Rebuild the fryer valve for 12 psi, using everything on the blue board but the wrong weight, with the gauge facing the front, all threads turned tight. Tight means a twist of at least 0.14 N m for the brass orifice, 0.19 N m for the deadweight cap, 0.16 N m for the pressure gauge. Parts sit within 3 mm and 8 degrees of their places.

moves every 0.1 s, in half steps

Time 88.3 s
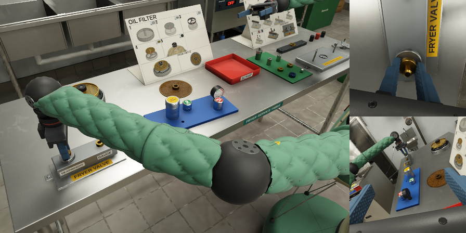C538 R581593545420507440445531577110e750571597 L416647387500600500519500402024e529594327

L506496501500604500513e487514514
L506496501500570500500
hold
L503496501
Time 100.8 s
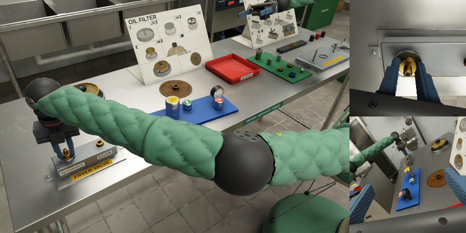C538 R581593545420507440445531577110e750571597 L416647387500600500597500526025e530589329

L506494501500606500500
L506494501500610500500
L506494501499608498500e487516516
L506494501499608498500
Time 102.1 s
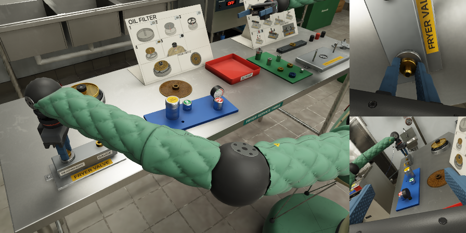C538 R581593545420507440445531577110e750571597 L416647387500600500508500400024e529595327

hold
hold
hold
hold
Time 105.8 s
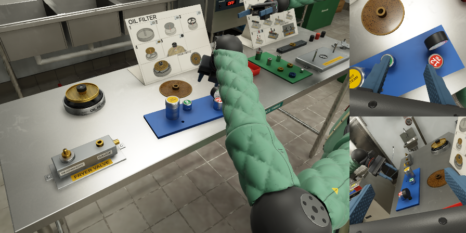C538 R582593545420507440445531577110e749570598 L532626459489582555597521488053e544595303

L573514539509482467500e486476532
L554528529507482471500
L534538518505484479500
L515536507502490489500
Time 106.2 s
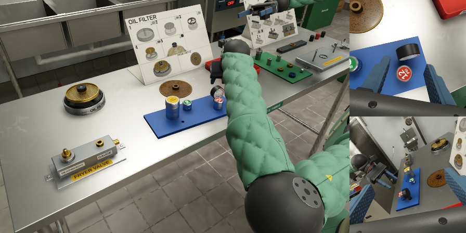C538 R582593545420507440445531577110e749571598 L543631466498581559600502502053e542592307

L506526501
L502510499
hold
hold
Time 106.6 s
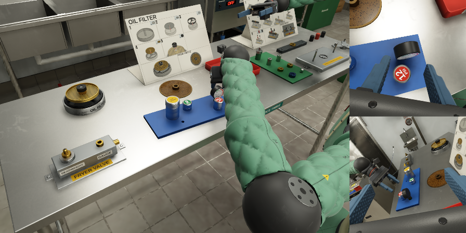C538 R582593545420507440445531577110e749570598 L544635466498581559600500503053e541593307

hold
hold
L502498499
L500500500
hold
L502498499
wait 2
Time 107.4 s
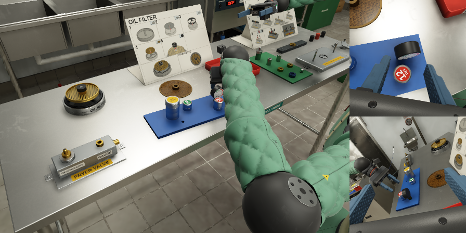C538 R582593545420507440445531577110e749571598 L544635466498581559600500503053e541593307

L502510499
L501528497
L501550497
L501564497e487522506
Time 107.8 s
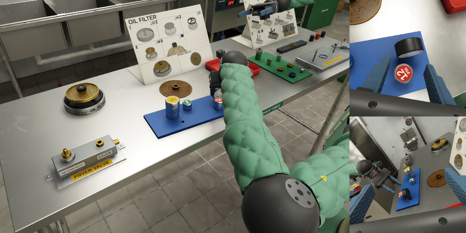C538 R582593545420507440445531577110e749571598 L543641466498581559600500503053e541595307

L503568498e486524507
L503560498
L502544499
L503528501
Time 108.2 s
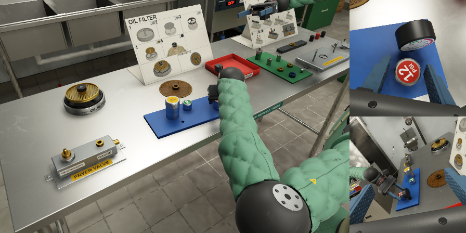C538 R581593545420507440445531577110e749570598 L543654465498581559600500503053e539599307

L504516499
hold
hold
L502496499500500500460
L502496499500500500460
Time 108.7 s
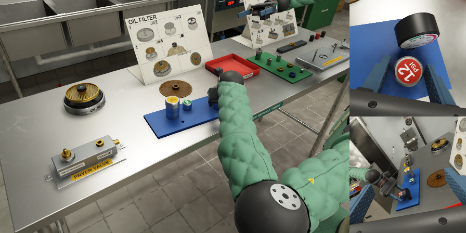C538 R582593545420507440445531577110e749571598 L544657465498581559600500503053e539599308

L502496499500500500460
L502496499500500500460
L502496499500500500490
L502496499500500500490
L502496499500500500490
L502486499
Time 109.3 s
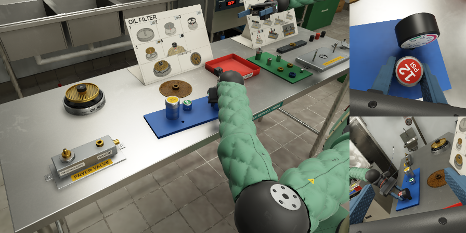C538 R582593545420507440445531577110e749571597 L544657465499581559600499503037e539599308

L502474499
L503462501
L503454501
L502456499
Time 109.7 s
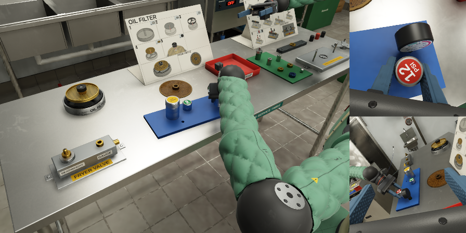C538 R581593545420507440445531577110e749571597 L544650465499581559600499503037e540597307

L502466499
L502482499
Le493504507
hold
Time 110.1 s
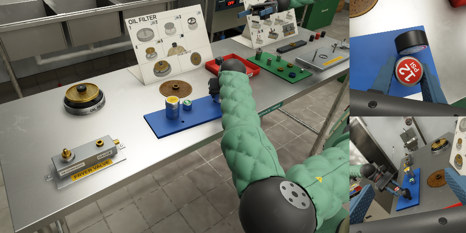C538 R582593545420507440445531577110e749570598 L544646465499581559600499503037e540597307

hold
L502480499501500502500
L502460499501498502500
L498436497500494500500
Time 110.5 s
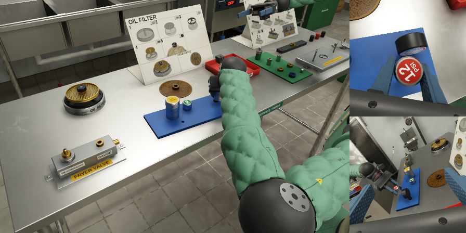C538 R581593545420507440445531577110e749570598 L543643465498581559600500504037e540596307

L490424492500488500500
L462430477500478500500
L432448462500468500500e513512476
L410470448500466500500e512530472
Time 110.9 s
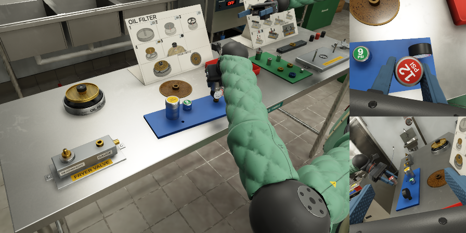C538 R582593545420507440445531577110e749571598 L538631462491581558599500516037e544595303

L405486444500468500500e511536470
L400492440500468500500e511536473
L401494442499468503500e510530479
L401494442499468503500e509526482
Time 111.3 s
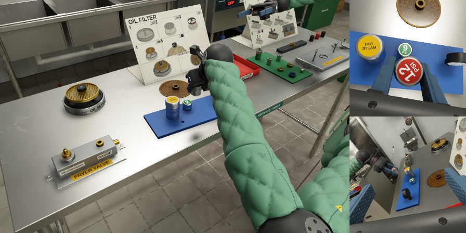C538 R581593545420507440445531577110e749570598 L517628451478581555593499538037e547603296

L404494442500470500500e507524485
L404492442500470500500e503522491
L401494442498468501500
L404494442499468503500
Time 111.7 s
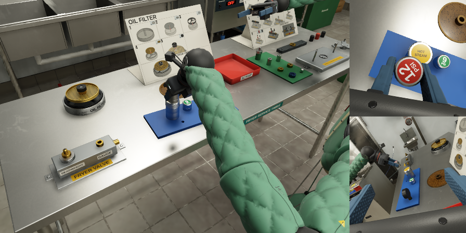C538 R581593545420507440445531577110e749570598 L494628437466581547580499560037e549609293

L404492442499470503500
L407494443498470501500
L406492441500468500500
L404492442500468500500e493496507
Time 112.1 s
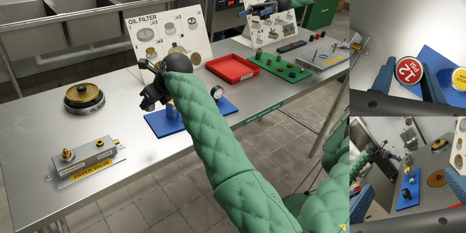C538 R581593545420507440445531577110e749571598 L473628424456581539565499576037e549610291

L406492441499468503500
L403494441499468503500
L406492441499470503500
L407490443498470501500
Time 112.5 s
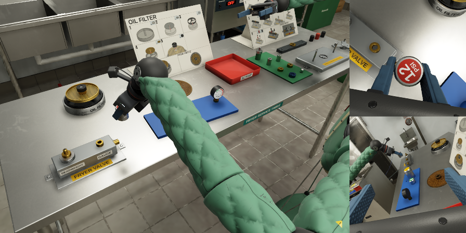C538 R581593545420507440445531577110e749571598 L453627412448581528547499588037e548609293

L406490441498468501500e482474527
L406490441498468501500
L408492440499470503500
L409490442499470503500
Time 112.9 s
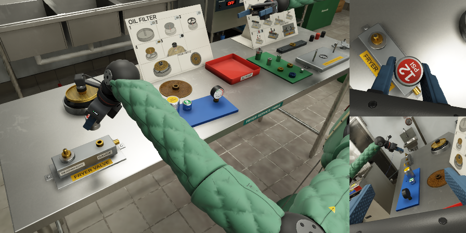C538 R581593545420507440445531577110e749571598 L432627399444581516526500597037e546604297

L409492442498468501500
L422506450498468501500e475474541
L442522462499472503500
L468530478499482503500
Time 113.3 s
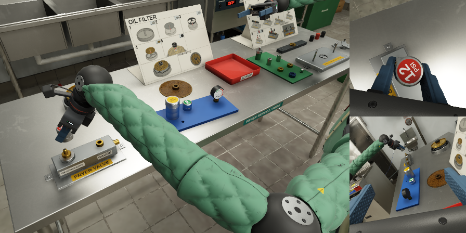C538 R581593545420507440445531577110e750571598 L416629389442581503505500600037e542600303

L488524489
L502514499500498500500
hold
L504494502
